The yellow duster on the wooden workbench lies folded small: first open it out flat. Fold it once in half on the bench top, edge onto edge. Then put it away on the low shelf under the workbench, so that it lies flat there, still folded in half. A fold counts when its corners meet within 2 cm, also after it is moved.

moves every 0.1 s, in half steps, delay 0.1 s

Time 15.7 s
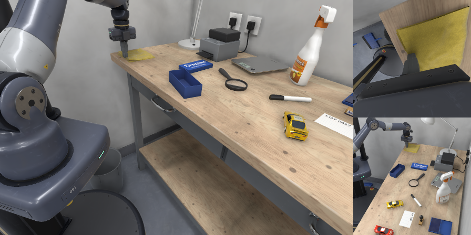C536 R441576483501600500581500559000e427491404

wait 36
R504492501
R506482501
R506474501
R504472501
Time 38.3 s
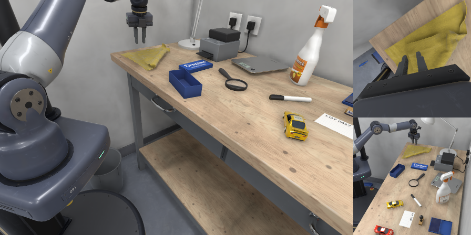C536 R458563496495599512591500541024e437498408

R498534498483500492500
R501542496482500490500
R498542498487500493500
R498536498
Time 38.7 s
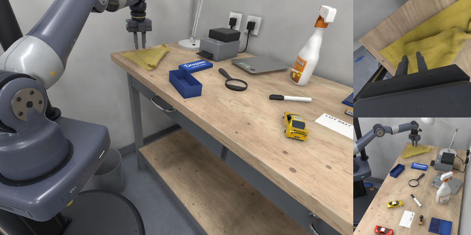C536 R458570496500600501591500541024e437506413

R501526496498500500500
R501520496
R500516498
R500512498
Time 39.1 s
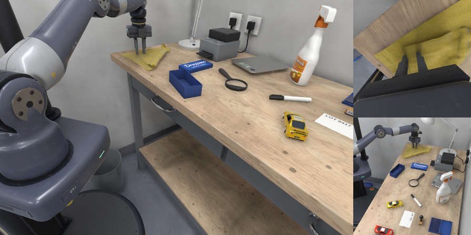C536 R458576496500600500591500541024e436510414

R498508498
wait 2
R500506498500500500497
hold
R498506498500500500497
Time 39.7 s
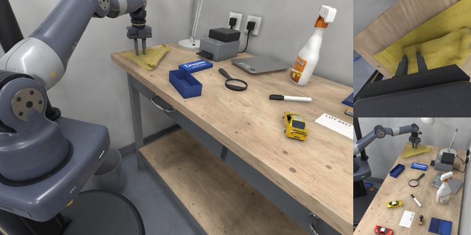C536 R458577496500600500591500541024e436510415

R498506498500500500497
hold
R501506496500500500497
hold
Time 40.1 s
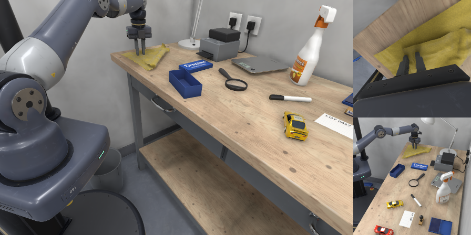C536 R458577496500600500591500541019e436510415

R500506498500500500497
hold
R500506498500500500497
hold
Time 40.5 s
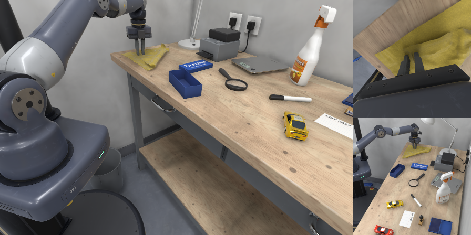C536 R458577496500600500591500541015e436510414

R503506497500500500497
hold
R500506498500500500497
R500506498
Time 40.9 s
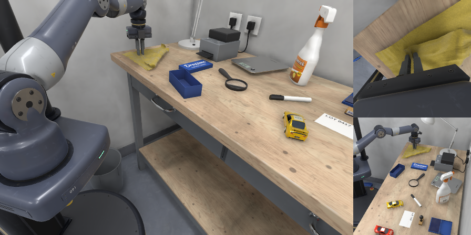C536 R458577496500600500591500541010e436510414

R500506498500500500497
hold
R501506496
hold
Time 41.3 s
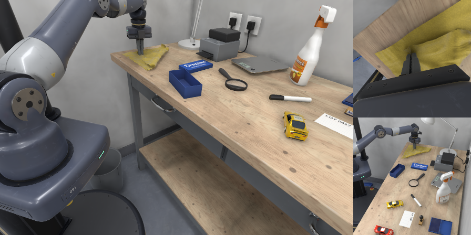C536 R458577496500600500591500541002e436510414

hold
R505496497500502500507
R509484496500506500500
R518468492502510500500
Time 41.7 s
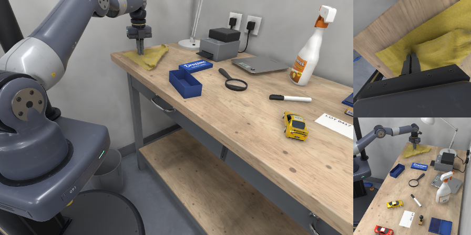C536 R458577496500600500591500541002e437510414

R527458489504514501500
R539464488506522499500
R552472485509530498500
R557480484509532498500
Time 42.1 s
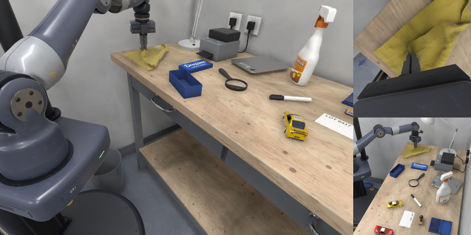C536 R464570495500600503595499530002e439506412

R559482484509532498500
R559490484509532498500
R559492482508534500500
R559494482506534501500
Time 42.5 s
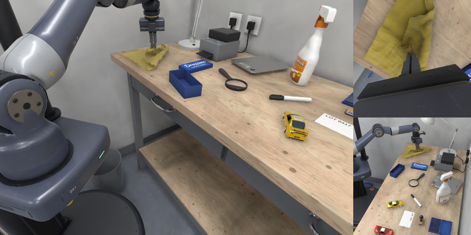C536 R477566491503600509600496506002e444501407

R561496482504534501500
R559498482502532502500
R559500482500532502500
R559504484500534502500
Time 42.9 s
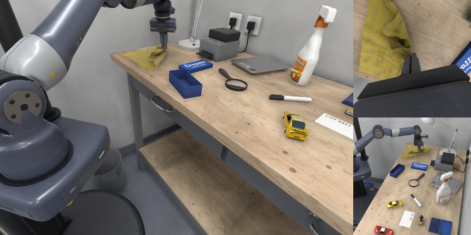C536 R490566488505599511598497480002e450502405

R559506484500534502500
R559510484502532502500
R561514482503534503500
R559518482504534501500
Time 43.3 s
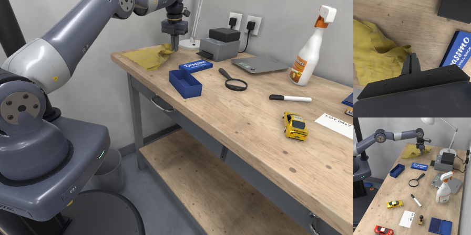C536 R503567485506599509590499456002e457509406

R557522484504532499500
R548522486504526499500
R539520488504522499500
R528518492504516499500
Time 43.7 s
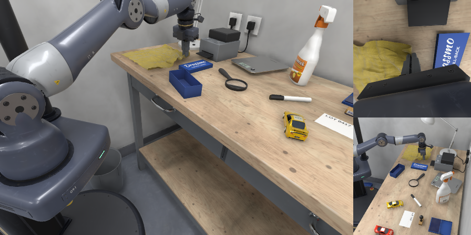C536 R515572481507599511577501437002e463515405

R518514494502512500500
R507508495502506500500
hold
hold
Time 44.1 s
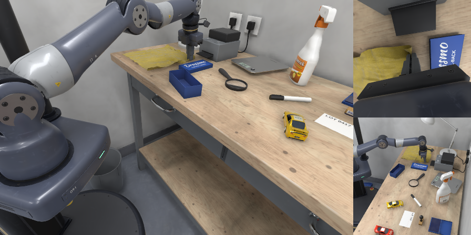C536 R520575480508599512571502430002e466517404

hold
R498498498500500500526
R498494498
R500486498
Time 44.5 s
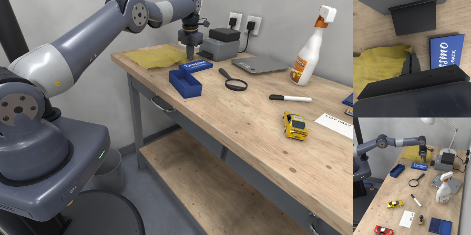C536 R520575480509599512571503430005e465517404

R498476498500500498500
R491460492502500498500
R481448484502502498500
R462458467500504500500
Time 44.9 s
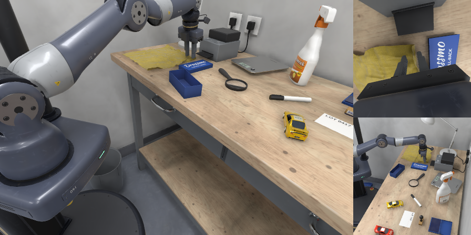C536 R520570480509599513571503430028e465514403

R441478451497506503500
R427490439495508505500
R422496434492510507500
R421500432492510507500
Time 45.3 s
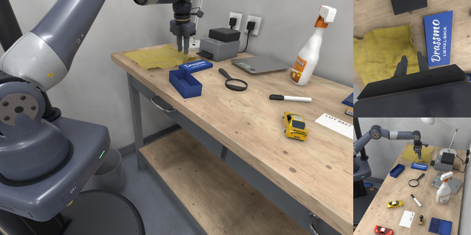C536 R508564471508599511568503427028e456493395

R421500432492508507500
R419500431492508507500
R421500432490510508500
R428500437492508507500
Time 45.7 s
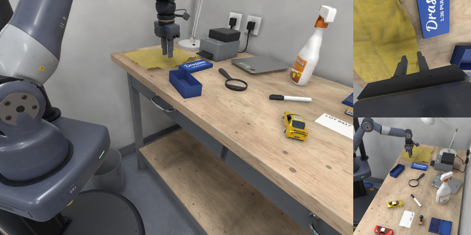C536 R491565456505600506563502422028e446479385

R440500448493506505500
R455498462495506505500
R471498475
R486500487
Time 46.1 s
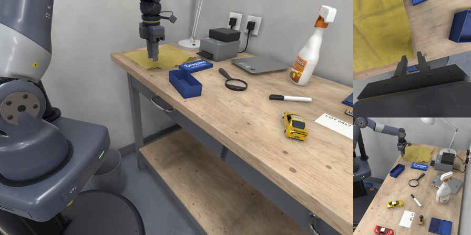C536 R478565445501600501558500419028e440471377

hold
hold
R500498498
R500498498500500500507
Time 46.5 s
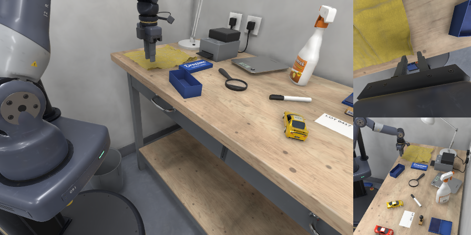C536 R476565444500600500558500418028e439471376

R500506500
R500518502
R500526502
R502528502
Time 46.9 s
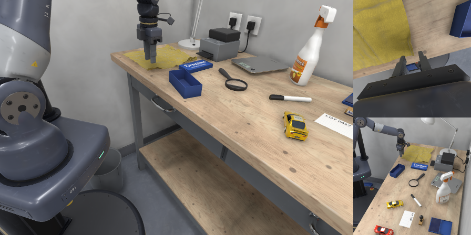C536 R476567444500600500558500418035e439471377

R500530500
R500532498
R498528498
R500522498
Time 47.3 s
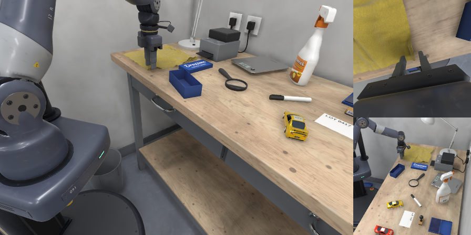C536 R476573445500600500558500419035e441473380

R500510498
hold
hold
R498500498500500500464
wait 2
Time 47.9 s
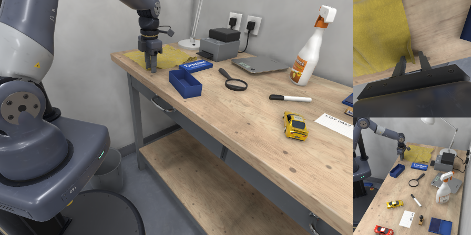C536 R476577445500600500558500418035e441474381

hold
hold
hold
hold
hold
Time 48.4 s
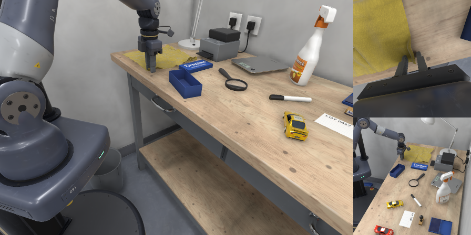C536 R476577445500600500558500419021e441474381

hold
hold
hold
hold
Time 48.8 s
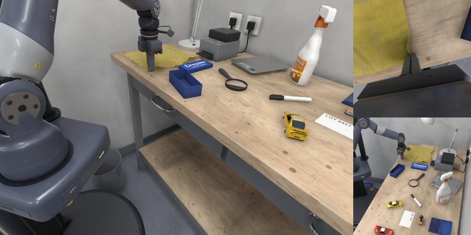C536 R476577445500600500558500419002e441474381

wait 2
R498486500
R497468503498500500500
R492446510497500497500
R484430519495500495500
R475424529493500494500
